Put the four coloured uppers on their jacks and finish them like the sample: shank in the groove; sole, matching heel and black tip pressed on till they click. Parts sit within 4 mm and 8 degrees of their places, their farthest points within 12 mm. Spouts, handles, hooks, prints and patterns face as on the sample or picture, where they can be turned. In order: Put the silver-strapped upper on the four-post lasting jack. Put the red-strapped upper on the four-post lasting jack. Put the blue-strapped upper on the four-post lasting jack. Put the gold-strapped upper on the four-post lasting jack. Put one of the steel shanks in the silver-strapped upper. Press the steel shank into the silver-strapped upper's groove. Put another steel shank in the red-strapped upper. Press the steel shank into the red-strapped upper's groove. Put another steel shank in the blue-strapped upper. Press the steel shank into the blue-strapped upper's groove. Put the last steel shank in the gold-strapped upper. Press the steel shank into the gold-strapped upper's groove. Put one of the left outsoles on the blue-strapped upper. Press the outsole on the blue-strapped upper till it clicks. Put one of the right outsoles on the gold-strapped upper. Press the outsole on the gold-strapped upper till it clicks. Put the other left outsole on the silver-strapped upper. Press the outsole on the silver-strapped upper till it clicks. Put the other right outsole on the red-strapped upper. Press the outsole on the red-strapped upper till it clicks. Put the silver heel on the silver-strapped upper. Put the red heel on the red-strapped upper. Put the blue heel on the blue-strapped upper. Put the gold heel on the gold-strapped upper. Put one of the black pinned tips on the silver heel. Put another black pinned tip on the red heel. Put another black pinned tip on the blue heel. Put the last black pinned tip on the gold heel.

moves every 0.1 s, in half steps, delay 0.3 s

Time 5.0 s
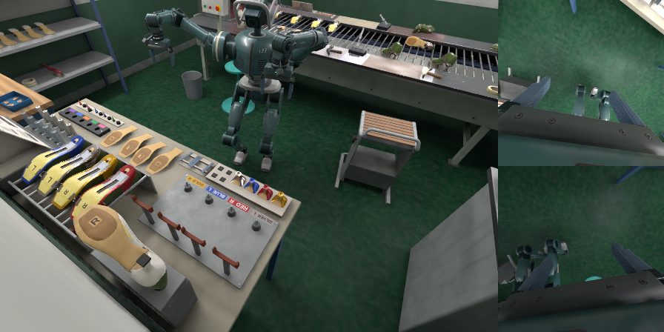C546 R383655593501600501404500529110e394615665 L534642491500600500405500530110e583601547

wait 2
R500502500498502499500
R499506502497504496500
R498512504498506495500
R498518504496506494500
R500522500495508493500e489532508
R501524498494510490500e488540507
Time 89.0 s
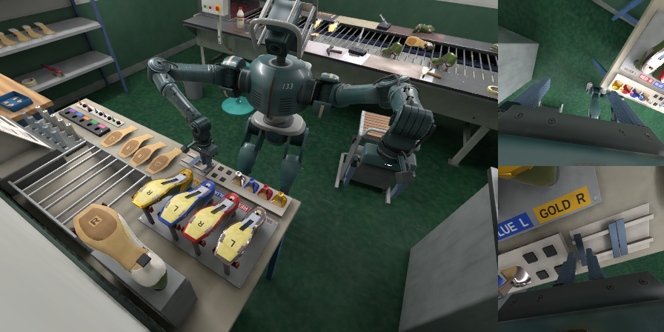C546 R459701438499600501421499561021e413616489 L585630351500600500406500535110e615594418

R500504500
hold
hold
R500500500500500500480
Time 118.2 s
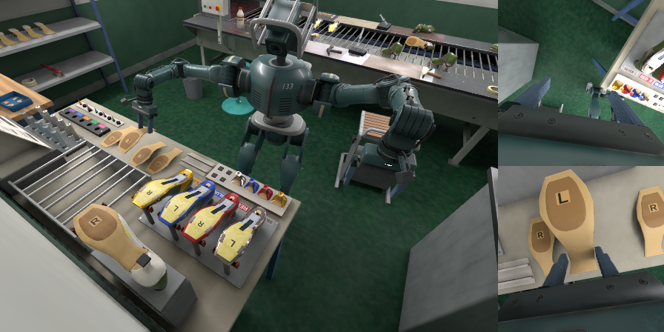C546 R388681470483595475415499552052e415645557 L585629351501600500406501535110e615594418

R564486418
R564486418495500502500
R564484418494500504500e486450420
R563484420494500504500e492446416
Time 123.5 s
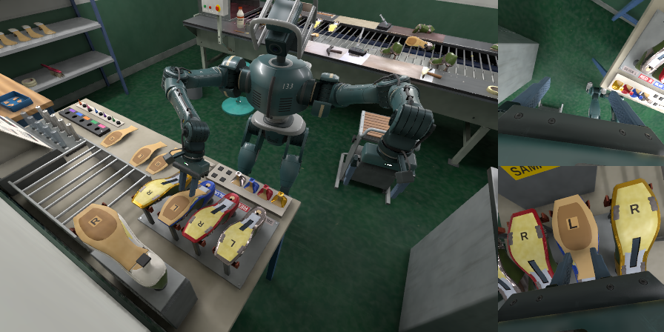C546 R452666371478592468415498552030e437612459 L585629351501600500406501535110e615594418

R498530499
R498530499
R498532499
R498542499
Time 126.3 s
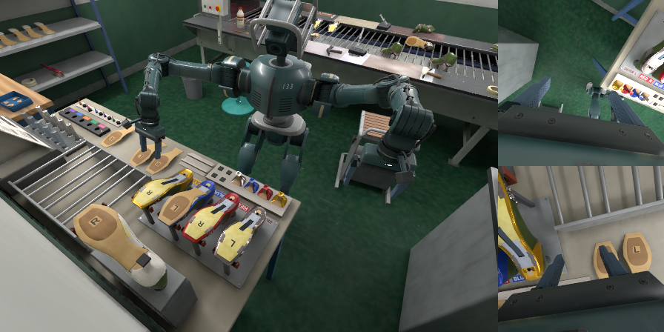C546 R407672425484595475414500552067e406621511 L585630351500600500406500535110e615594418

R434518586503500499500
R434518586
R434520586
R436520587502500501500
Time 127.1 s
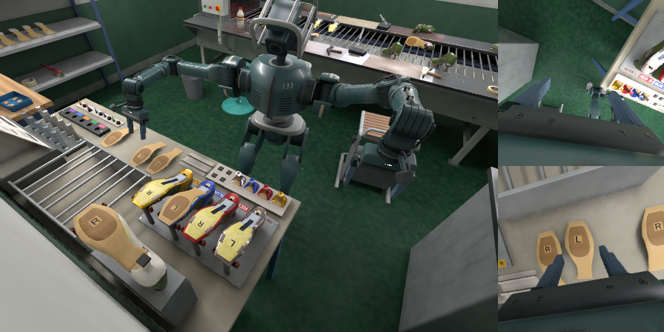C546 R379680463486596476414500551067e409636546 L585629351500600500406500535110e615594418

R436518587
R436518587502500501500
R437520585503500499500
R438526583e508510511
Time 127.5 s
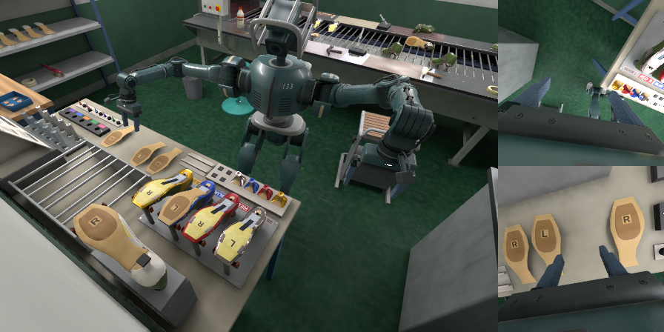C546 R365685482487596477414500551067e414643555 L585629351500600500406500535110e615594418

R441530576e505510504
R462542551
R482548523
R495534506
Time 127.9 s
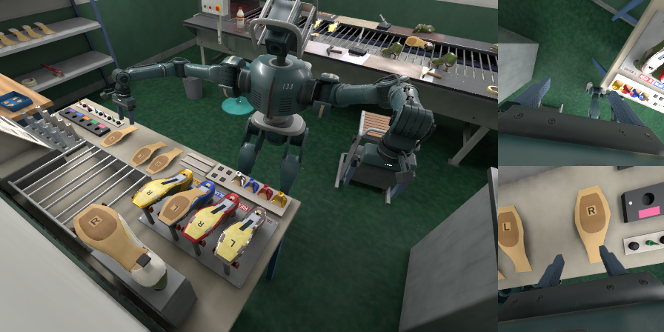C546 R351689501488597478414500551067e416645559 L585629351500600500406500535110e615594418

R498510499502500501500
R500500500
hold
R500502500
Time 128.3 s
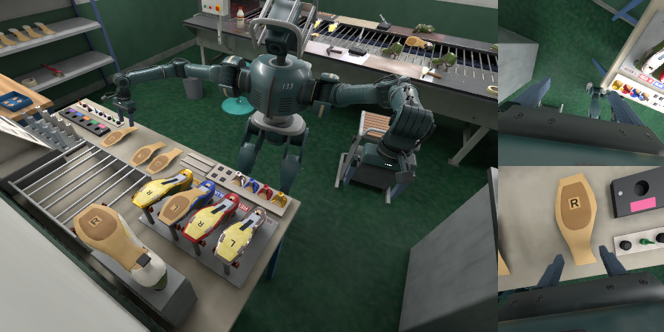C546 R347697506487597478414500551067e417646560 L585629351500600500406501535110e615594418

R501516498
R501532498
R498536499
R498530499
R500526500
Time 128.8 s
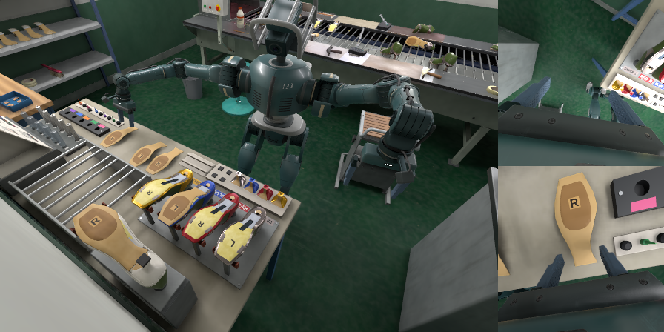C546 R347698506487597479414500551067e417646559 L585629351500600500406500535110e615594418

R502522501
R500512500
R500504500
hold
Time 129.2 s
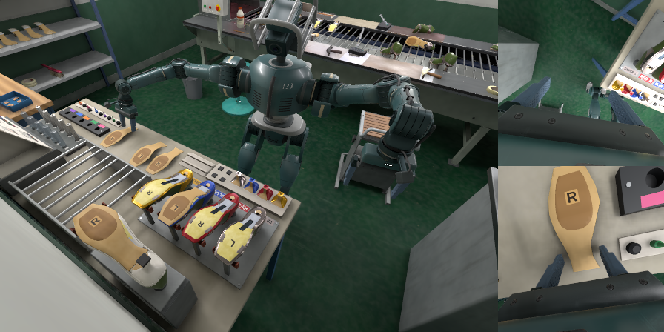C546 R347705505487597479414500551067e417645559 L585629351500600500406500535110e615594418

hold
R500500500500500500474
hold
hold
hold
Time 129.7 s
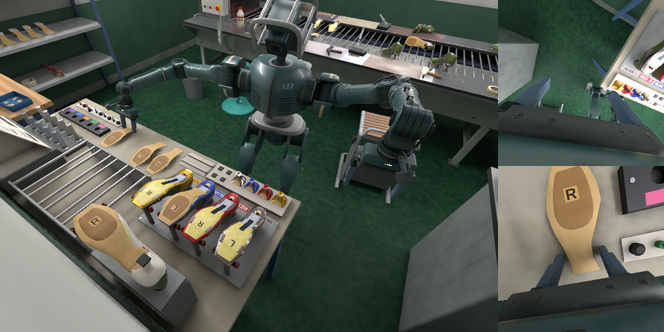C546 R347707506487597479414500551067e417645559 L585629351500600500406500535110e615594418

hold
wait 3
R500470500
R501438498e503502504
R509416491e500502500
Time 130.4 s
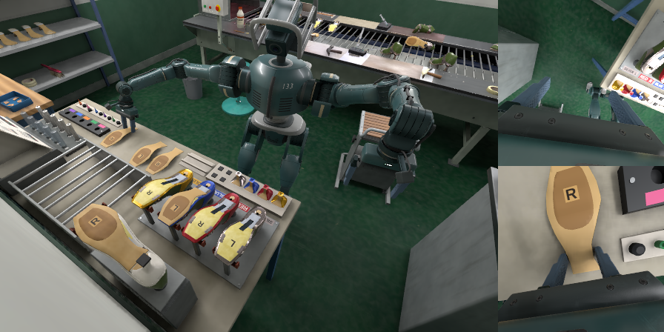C546 R347707506487597479414500551052e417645559 L585629351500600500406500535110e615594418

R516404481e499500497
R531410464497500501500
R544422446496500503500
R555444433496500503500
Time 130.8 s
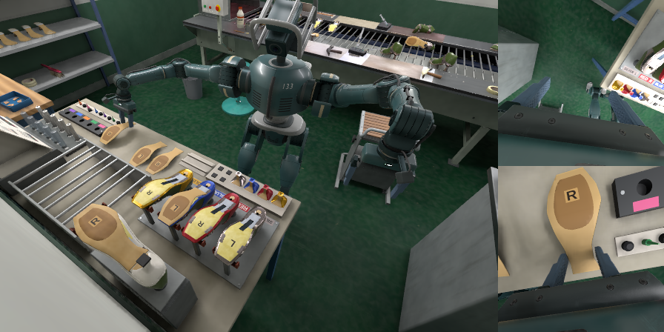C546 R348696505487597479414500551052e417646559 L585629351500600500406500535110e615594418

R562466423495500502500
R565480416495500502500
R566486414495500502500
R568488415494500504500
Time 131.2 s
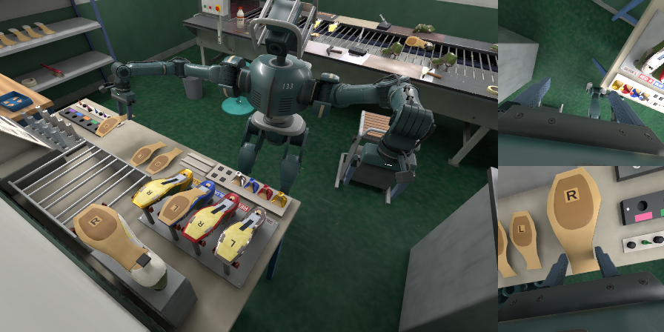C546 R357679494485596477414499551052e416645559 L585629351500600500406500535110e615594418

R567488417492500503500
R567488417493500501500
R568488415495500502500
R568488415494498504500
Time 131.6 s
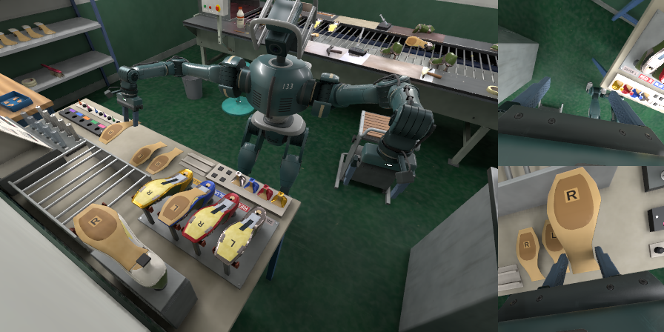C546 R371675475483595474414499552052e414642555 L585629351501600500406501535110e615594418

R568486415494498504500
R567488417495500502500
R565488416495500502500
R565488416494500504500e489458430
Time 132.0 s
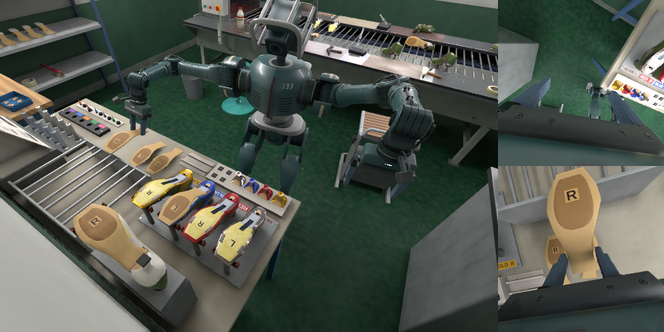C546 R386673457480593469414499552052e410636546 L585629351501600500406501535110e615594418

R568486415494500504500e492456420
R567484417494500504500e497460419
R567490417495500502500
R565488416495500502500
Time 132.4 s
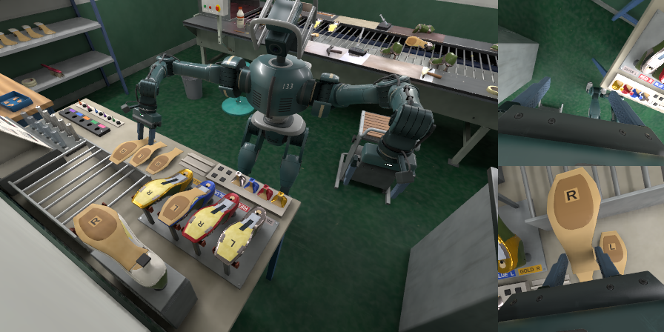C546 R400671438478592466414499552052e406629532 L585629351501600500406501535110e615594418

R568486415494500504500
R567486417494500504500
R569488418492500503500e527472411
R567494417e534474412
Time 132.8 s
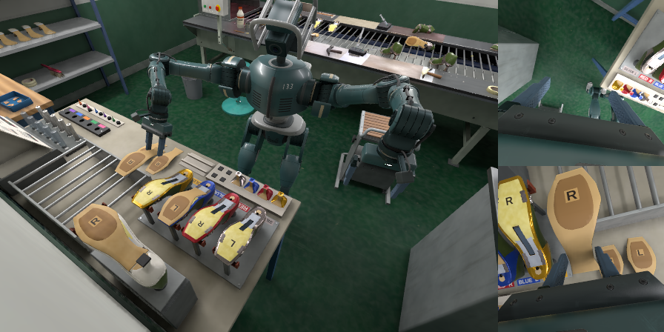C546 R414668420476590463415499552052e406621512 L585629351501600500406501535110e615594418

R562500423495500502500e538482416
R543522448
R518540476497498501500
R503532495
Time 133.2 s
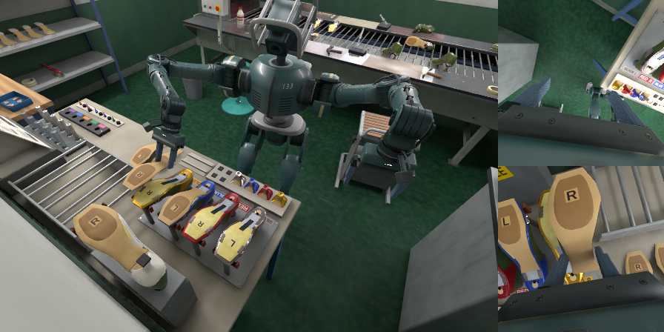C546 R429665401473587459415499552052e412614492 L585629351501600500406501535110e615594418

R499512502
hold
hold
R498514499499500502500
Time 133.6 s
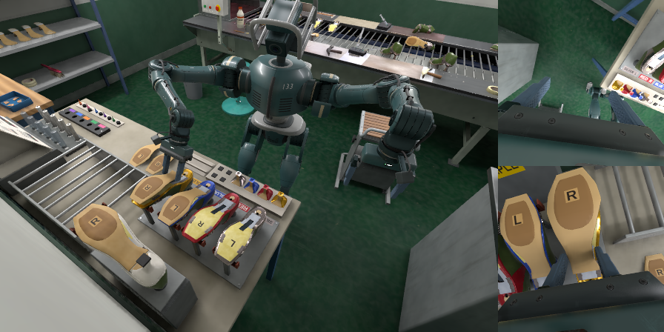C546 R435671394473586457414499552052e415616484 L585629351501600500406501535110e615594418

R499530497497500501500
R501532498
R500522500
R500512500
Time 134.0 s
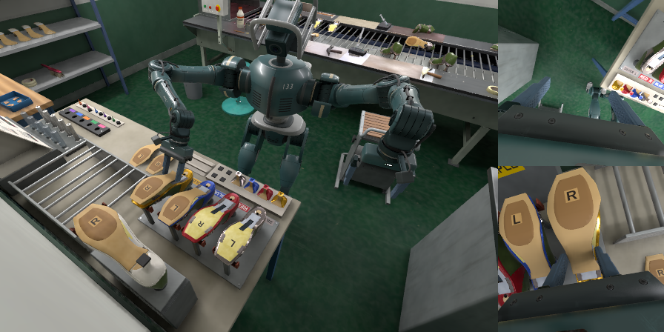C546 R435672394473586457414499552052e415616484 L585629351500600500406500535110e615594418

hold
hold
R500502500500500500510
R500502500500500500507
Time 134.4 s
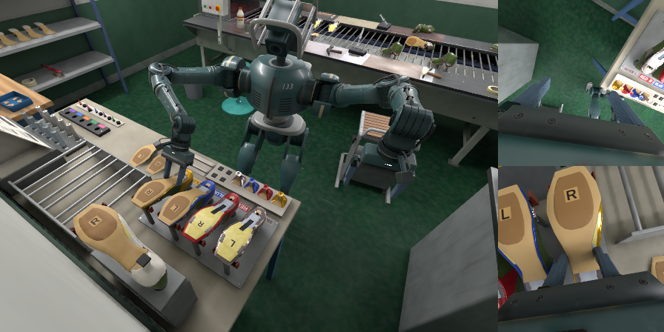C546 R435677394473586456414499552052e415619484 L585629351500600500406500535110e615594418

hold
hold
hold
hold
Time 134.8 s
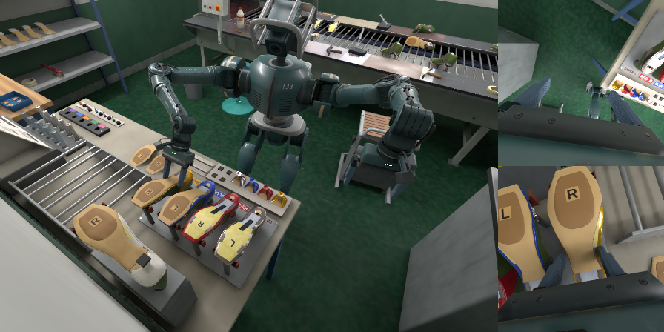C546 R435677394472585456414499552059e415619484 L585629351500600500406500535110e615594418

R502490505
R506480510
R507472508
R505474504
hold
R500496500
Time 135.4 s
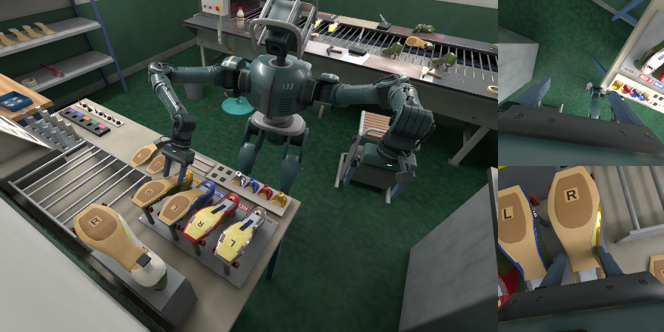C546 R435675395473585456414499552059e414618484 L585630351500600500406500535110e615594418

hold
hold
R487490485506500496465
R474480467514500494500e518488473
R465472452520500490500e530484457
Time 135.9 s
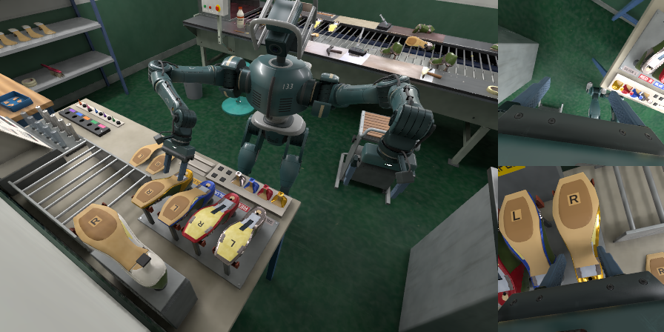C546 R436672395473586456414499552059e414617485 L585629351500600500406500535110e615594418

R460468445522500486500
R465476452520500487500
R473492465513500491500
R485512481506500496500
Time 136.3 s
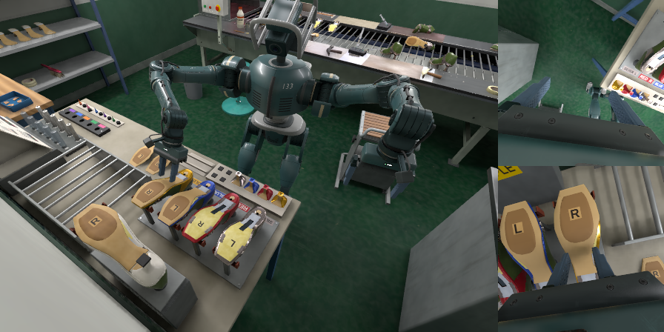C546 R431668389477590464415498552037e418615479 L585629351501600500406501535110e615594418

R495528493
R498532499
R500530500
R500534500
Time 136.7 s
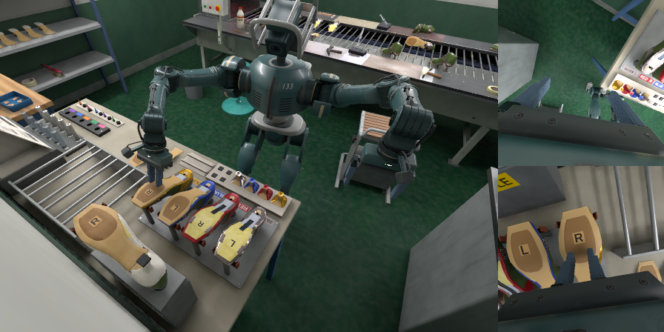C546 R425666381484595475414499552024e424616470 L585630351500600500406501535110e615594418

R499544502
R499546502
hold
hold
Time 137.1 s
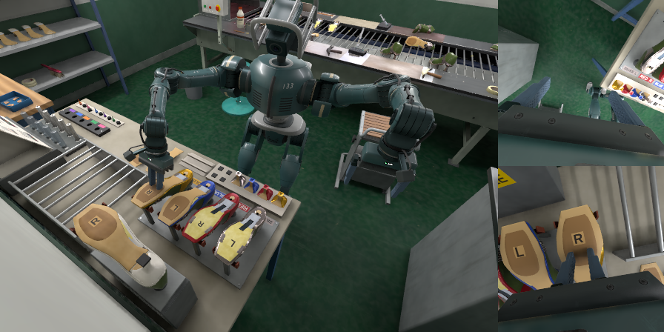C546 R425669381482595473414499552024e424618470 L585629352500600500406500535110e615594418

R500518500504500497540
R499490506504500497540e500486504
R490466526500502500540
R479450552497502501532
R468476576
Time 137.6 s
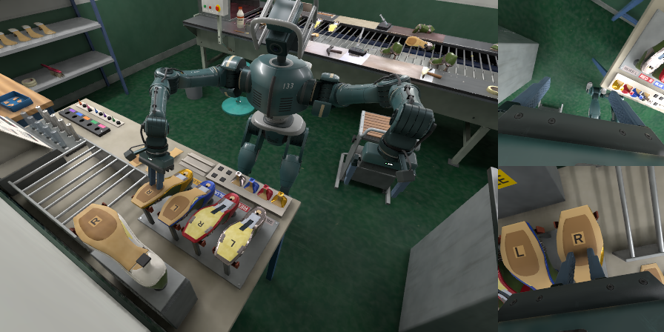C546 R425669381482595473414499552026e424618470 L585630351500600500406500535110e615594418

R462512588501502498500
R459530594
R459530594501502498500
R459530594503504499500e466518593
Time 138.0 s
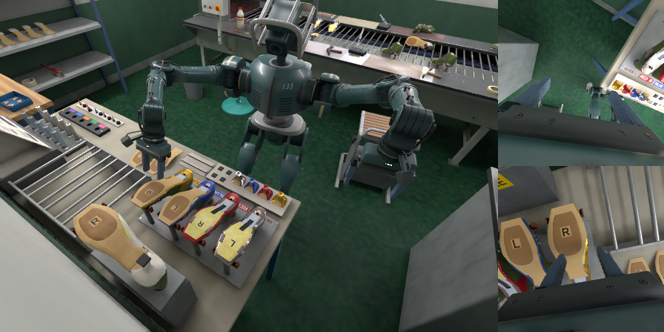C546 R421662391482594473415499552063e418614480 L585629351500600500406500535110e615594418

R459530594e474518590
R459530594503502499500
R459532594503502499500
R459532594503504499500
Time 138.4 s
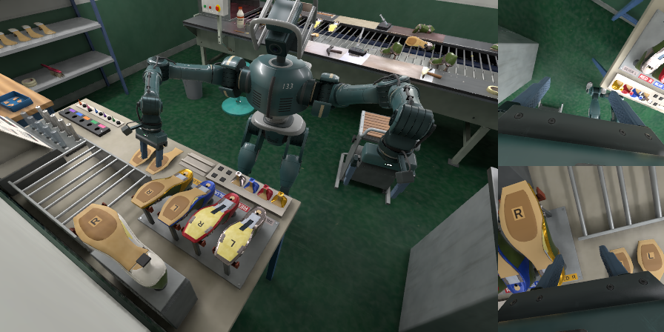C546 R413669412482595474416499554068e408619500 L585629351500600500406500535110e615594418

R459530594
R459530594503502499500
R459532594503502499500
R459532594503502499500
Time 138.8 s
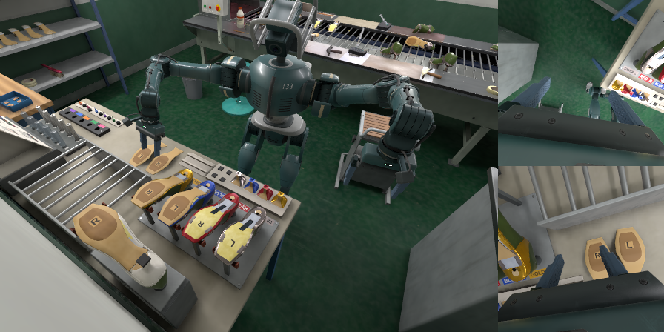C546 R404676432482595475417499556068e405626521 L585629351500600500406500535110e615594418

R459530594503504499500
R459530594
R459530594501502498500e538540578
R459530594503502499500e541542571
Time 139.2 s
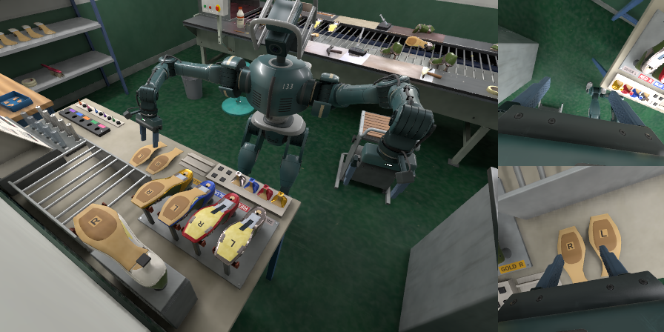C546 R395682453483596476418499557068e408635541 L585629351500600500406500535110e615594418

R459532594503504499500e544538566
R459532594
R458528591503502499500
R466522575503502499500
